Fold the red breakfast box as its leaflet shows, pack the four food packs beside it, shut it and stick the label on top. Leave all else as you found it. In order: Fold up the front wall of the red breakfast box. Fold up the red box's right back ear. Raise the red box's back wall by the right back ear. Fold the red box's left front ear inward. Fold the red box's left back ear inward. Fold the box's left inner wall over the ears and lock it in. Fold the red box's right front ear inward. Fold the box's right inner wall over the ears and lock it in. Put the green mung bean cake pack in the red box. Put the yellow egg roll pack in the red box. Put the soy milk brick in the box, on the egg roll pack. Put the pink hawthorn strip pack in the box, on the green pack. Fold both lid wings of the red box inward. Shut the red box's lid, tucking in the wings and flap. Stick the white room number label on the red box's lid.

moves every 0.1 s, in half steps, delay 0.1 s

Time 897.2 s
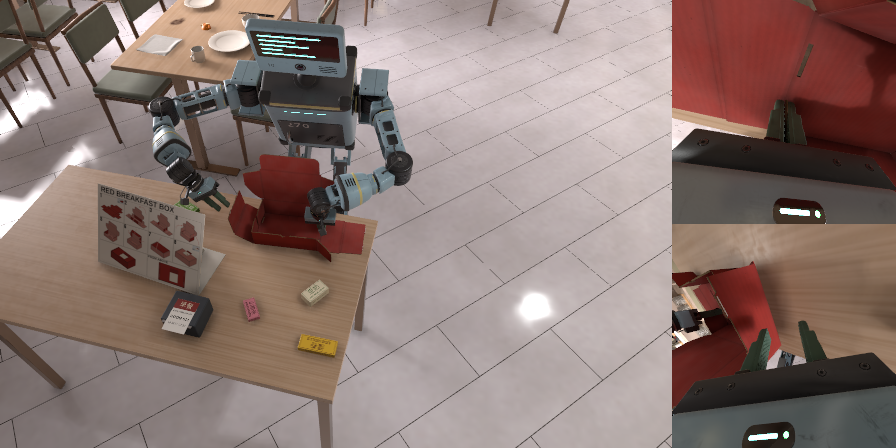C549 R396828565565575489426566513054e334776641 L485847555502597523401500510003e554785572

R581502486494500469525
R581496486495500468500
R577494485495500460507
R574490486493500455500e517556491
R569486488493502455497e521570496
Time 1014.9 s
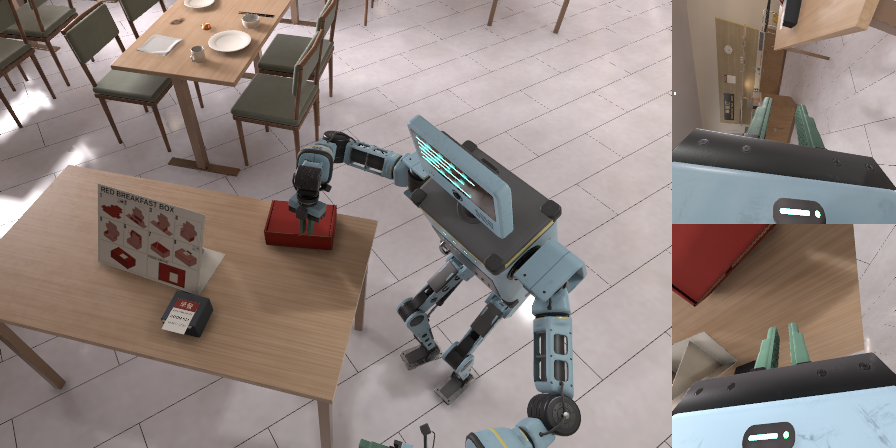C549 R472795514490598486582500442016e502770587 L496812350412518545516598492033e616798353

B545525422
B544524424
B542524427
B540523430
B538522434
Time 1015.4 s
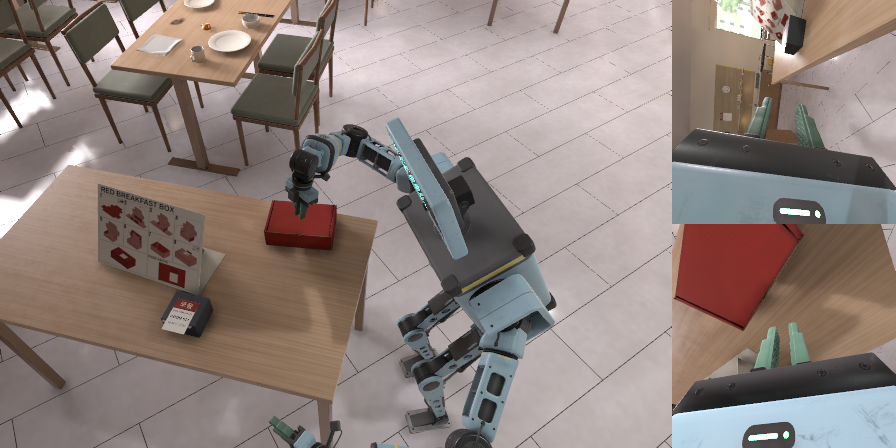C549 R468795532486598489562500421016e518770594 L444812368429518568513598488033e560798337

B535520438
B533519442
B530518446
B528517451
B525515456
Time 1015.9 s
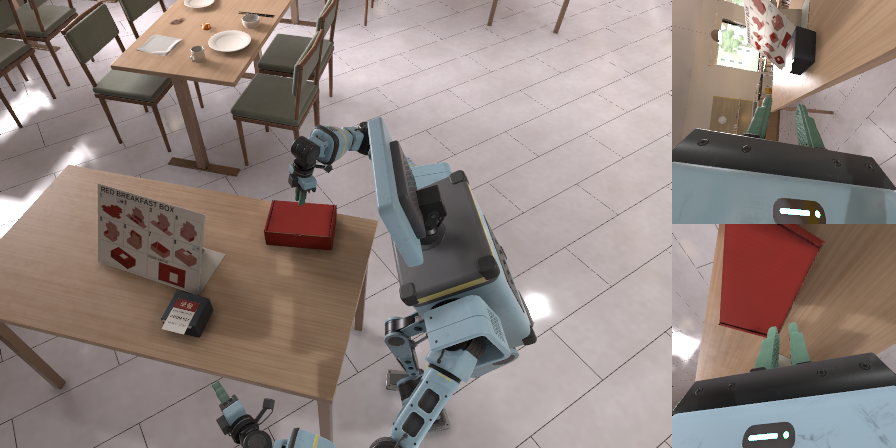C549 R468795545484598492545500411016e531770596 L412812389443518581510598486033e516798336

B522513461
B519512466
B516510472
B512508478
B509506484
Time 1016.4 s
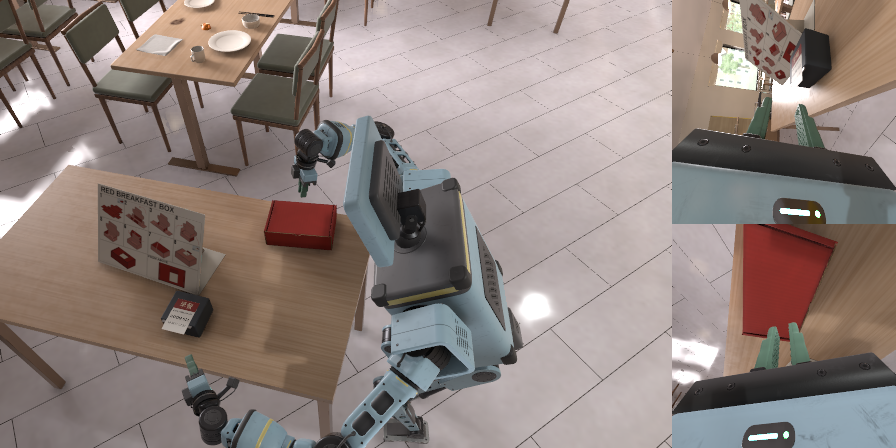C549 R470795554484598494532500405016e538770595 L393812407455518588508598484033e492798339

B506504489
hold
hold
hold
hold
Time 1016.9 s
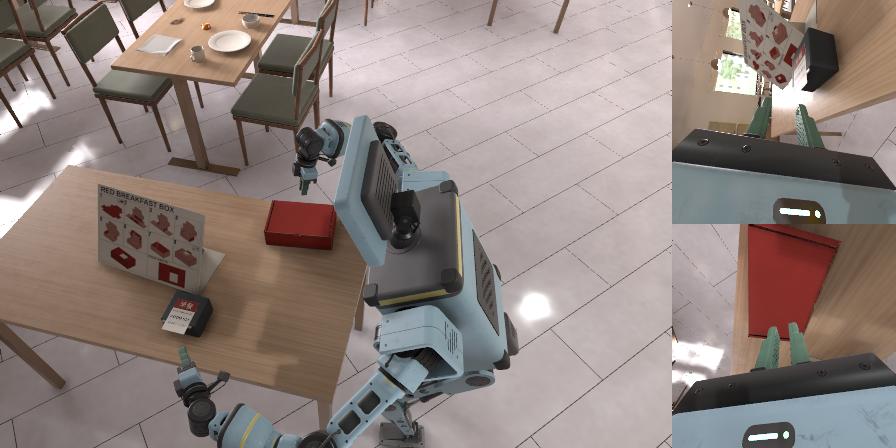C549 R470795555483598495530500405016e539770595 L391811410457518588508598484033e488798340

hold
hold
B504502492
B510506478
B516508468
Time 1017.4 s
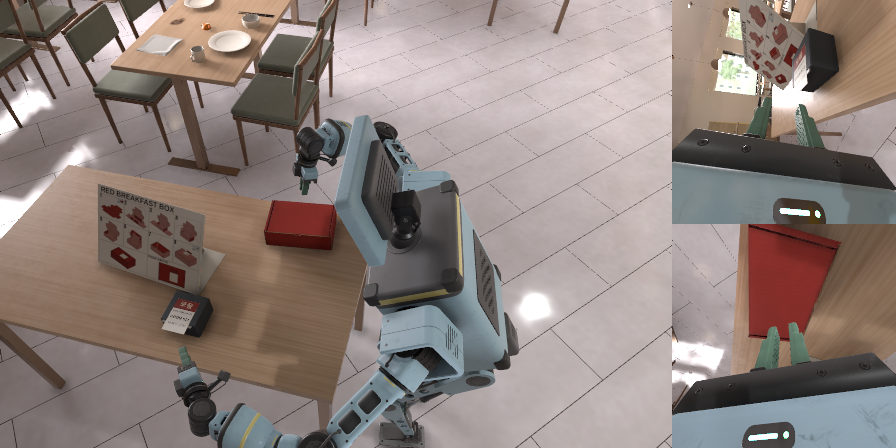C549 R472795557483598495527500404016e541770595 L388811415459518590507598484033e483798342

B516508469
B509505482
hold
hold
hold
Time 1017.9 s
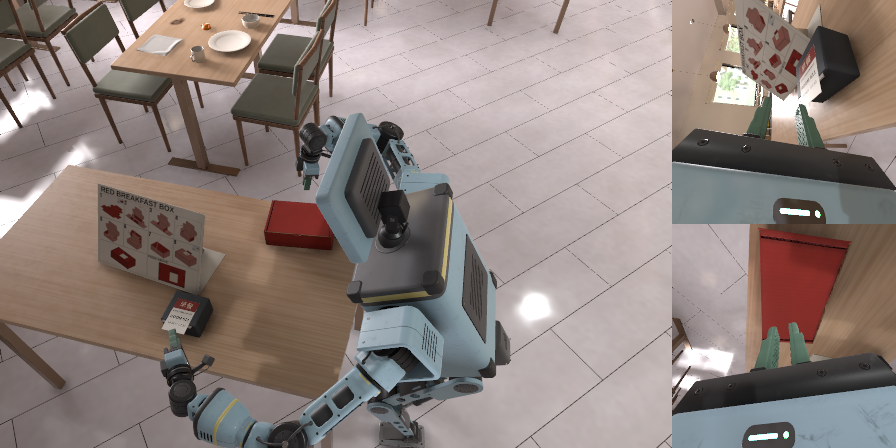C549 R474795561483598496522500402016e545770595 L381811424465518592506598484033e472798346

hold
hold
hold
hold
hold
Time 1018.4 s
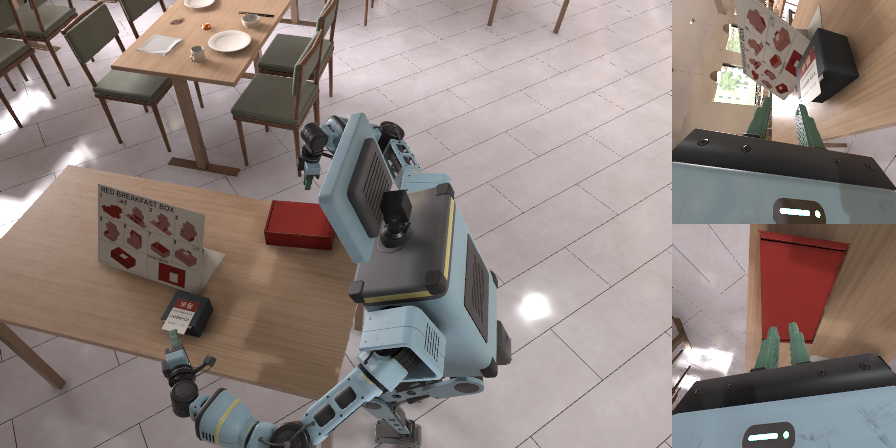C549 R473795561483598496522500402016e545770595 L381812424465518592506598484033e472798346

hold
L497526510
L493552521
L489570533
L485574540
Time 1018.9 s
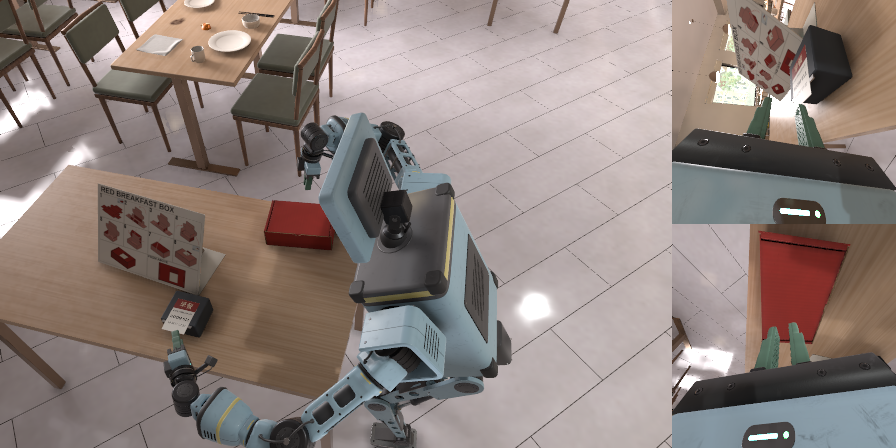C549 R473795561483598496522500402016e545770595 L380821428465518592506598484033e471803351

L483554548
L484526550
L486508542
L488506530
L491502516
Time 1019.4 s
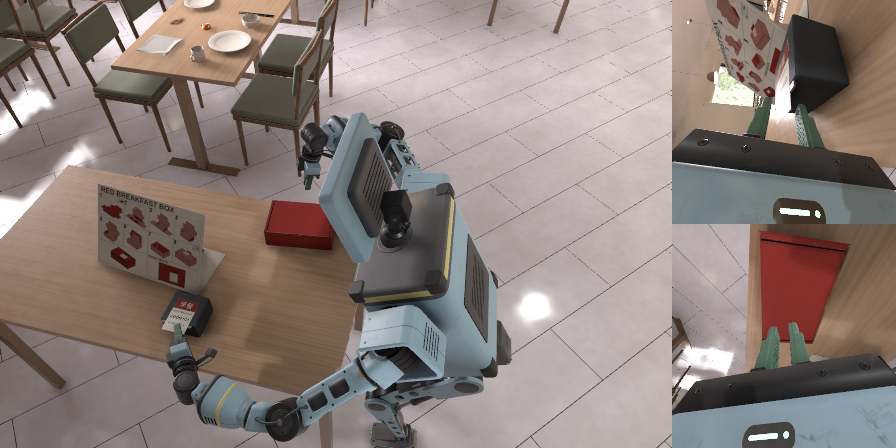C549 R473795561483598496522500402016e545770595 L376829440465517592506598484033e467807364

hold
hold
L501500498500500500467
hold
hold
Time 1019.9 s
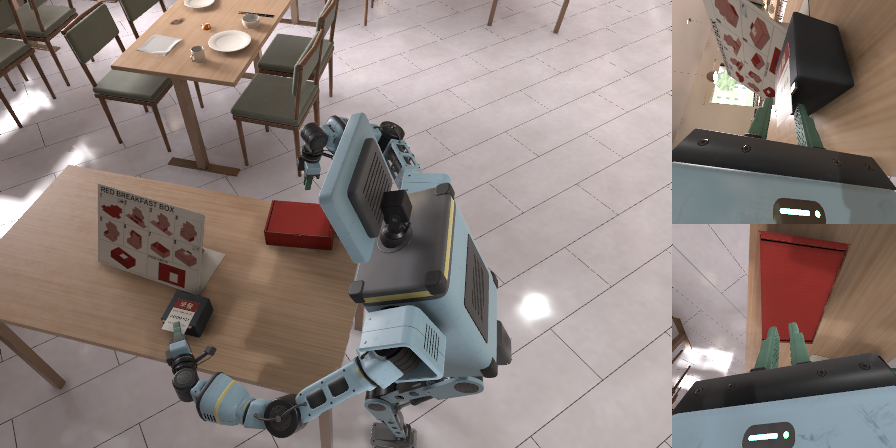C549 R473795561483598496522500402016e545770595 L375829440465517592506598484017e466807365

hold
hold
hold
hold
hold
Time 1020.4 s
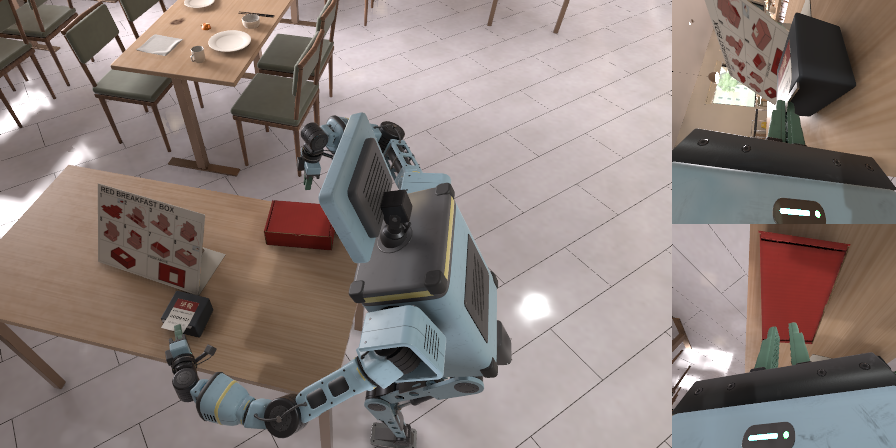C549 R473795561483598496522500402016e545770595 L375829440465516592505599485001e466807365

L500490500
L501472498
L502450497
L501440494
L500444496
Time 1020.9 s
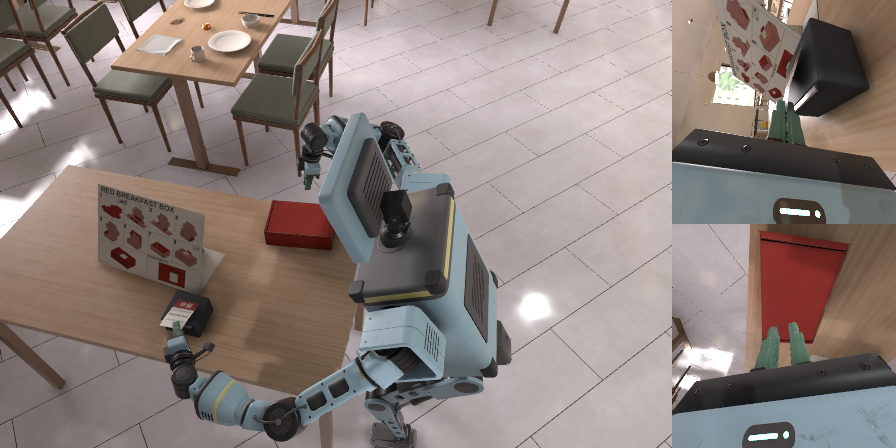C549 R473795561483598496522500402016e545770595 L376818440465517592506598484000e466803361

L501460498
L500478500
L500494500
hold
hold
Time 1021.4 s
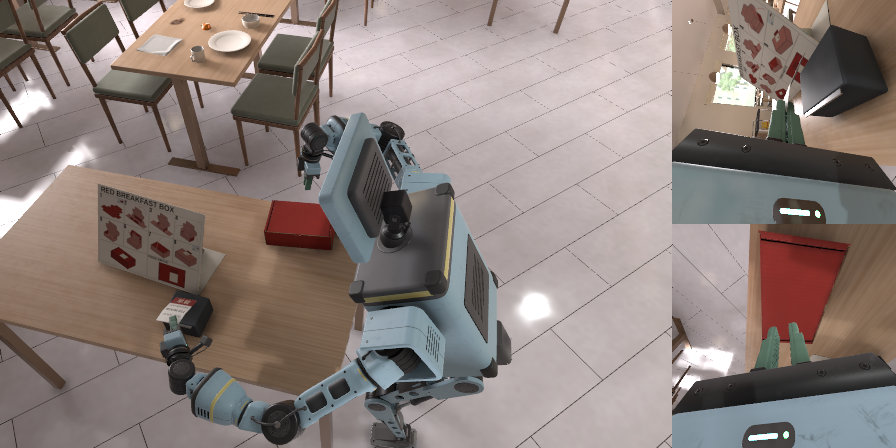C549 R473795561483598496522500402016e545770595 L376814439465518592506598484000e466801359

L521490516496500500500
L543480533488500498500
L563470547482500495500
L578464557480500496500
L583462560478500495500
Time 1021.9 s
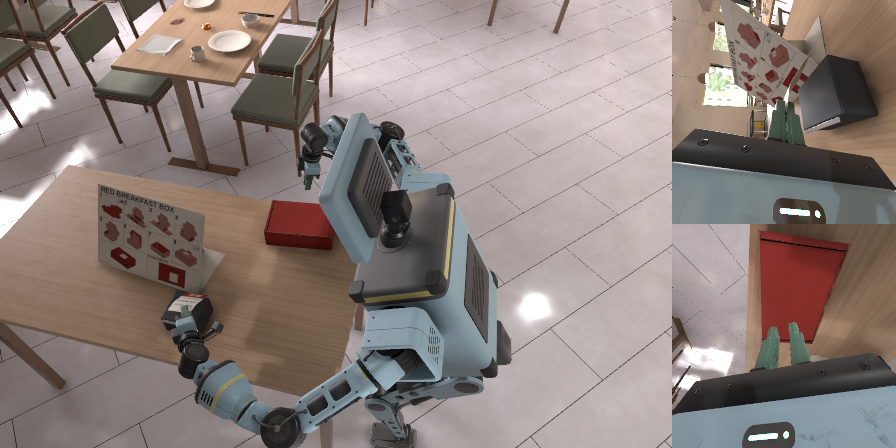C549 R473795561483598496522500402016e545770595 L389808449465530589509595471000e466791351

L582464559479500493500e484394484
L579466555481500494500e481394501
L576468553481498494500e484412512
L577470559481498494500e485436524
L580470565480500496500e481452538
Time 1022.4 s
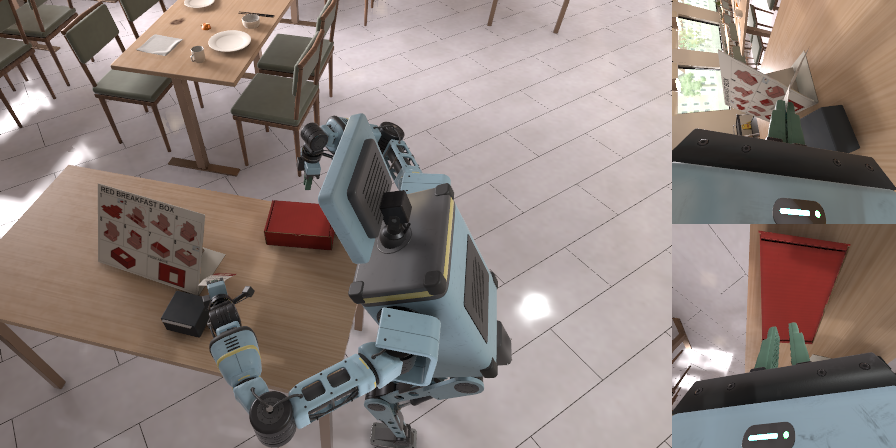C549 R473795561483598496522500402016e545770595 L412798467466550580514587452000e462767351

L580474570481500497500e478464547
L579480571486498497500e477474554
L577486575491498500500e477480563
L576488577495500502500
L574496580496500503500
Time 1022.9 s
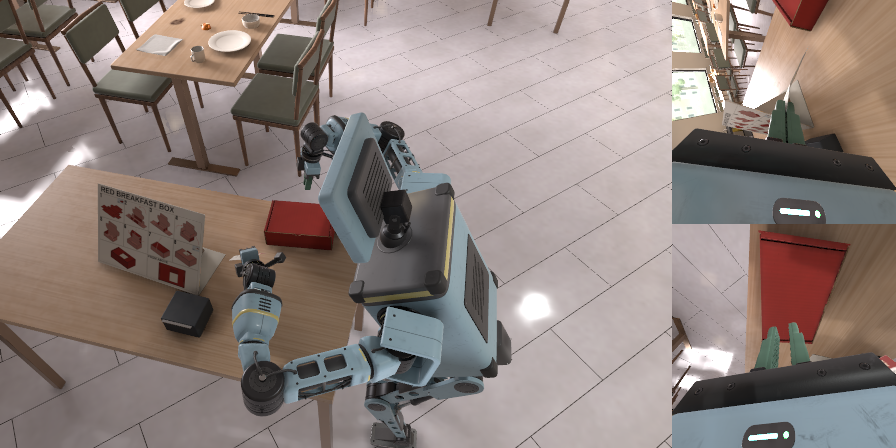C549 R473795561483598496522500402016e545770595 L432793485465558574515581444000e455760368

L571502583500498504500e480504585
L569506586503498506500e484510594
L568512588507500508500e490524597
L566516591510500510500e496536598
L563520592512498511500
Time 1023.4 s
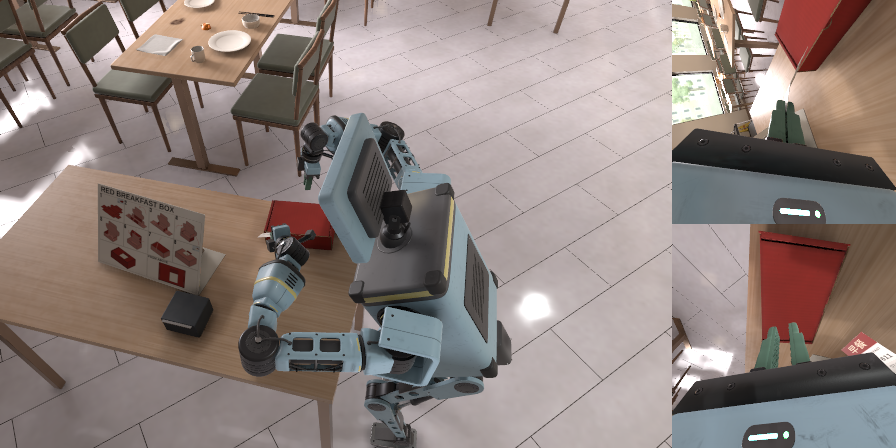C549 R473795561483598496522500402016e545770595 L450796509461552576510584447000e452765393

L562526594514500512500e513582604
L564526595516500513500e526608601
L562524594517500514500e543616599
L562524594517498514500e554598596
L555522586514498512500e556576584
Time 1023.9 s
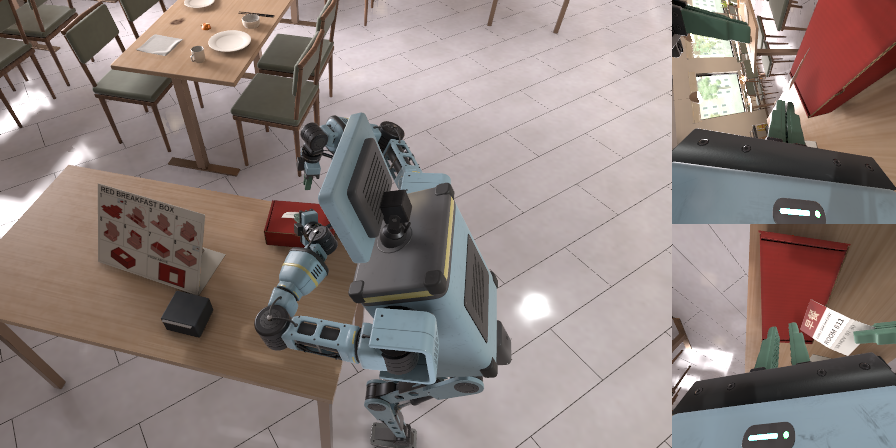C549 R473795561483598496522500402016e545770595 L469803538454535582499592461000e461790421

L545518568510500510500e553562561
L527512542508500507500
L512506516
hold
hold
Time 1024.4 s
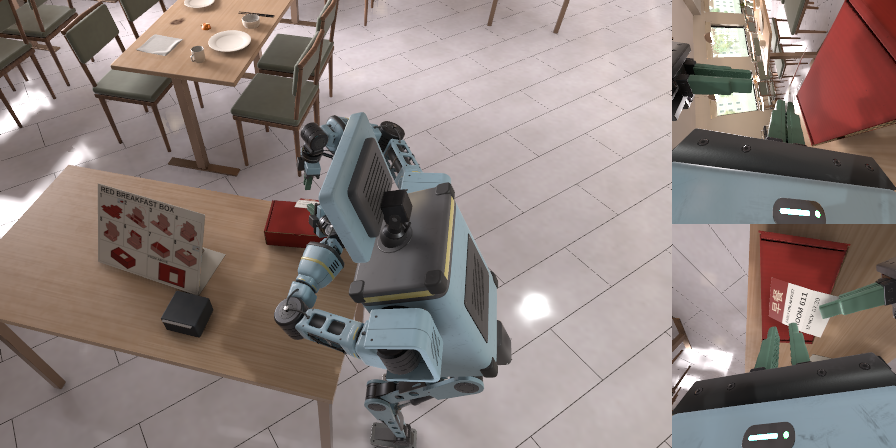C549 R473795561483598496522500402016e545770595 L474805545452529583496594465000e469799430

hold
hold
R499520502 L497514501
R497542501 L495528502
R495562502 L493544501
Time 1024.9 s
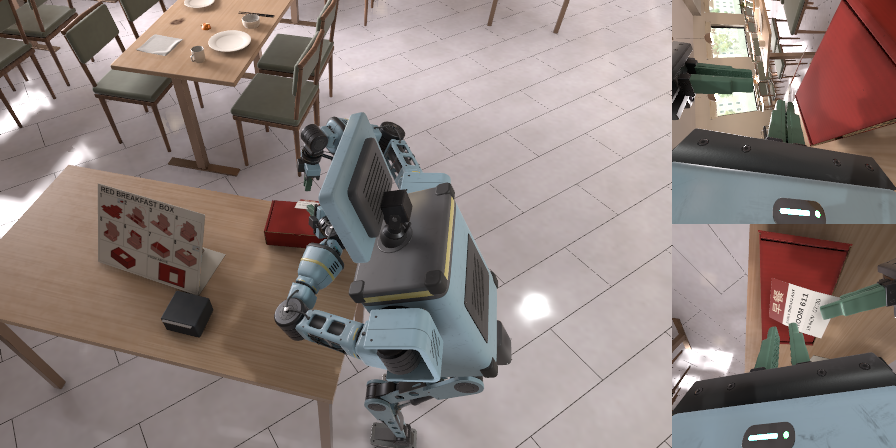C549 R473801562483598496522500402016e546771596 L473809545452529583496593465000e469801430

R495572502 L494550499502498501500
R497576501 L494546494e520546488
R497574501 L498538492e515540485
R497562501 L498532487
R499550502 L498528487
